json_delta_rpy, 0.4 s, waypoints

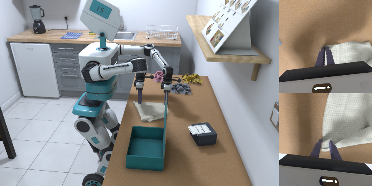R 321 14 826, 0 0 -100, 3 -100 0, 33. L 517 28 815, 0 0 -100, 3 -100 0, 8. Base. Camera 515 -1454 1673, -12 88 -47, 99 14 0

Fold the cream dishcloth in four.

{"right": {"position": {"x": -5.4, "y": -0.2, "z": -10.9}}, "left": {"position": {"x": -0.7, "y": -0.6, "z": -2.2}, "rotation": {"roll": -0.1, "pitch": 0.1, "yaw": -0.1}}}
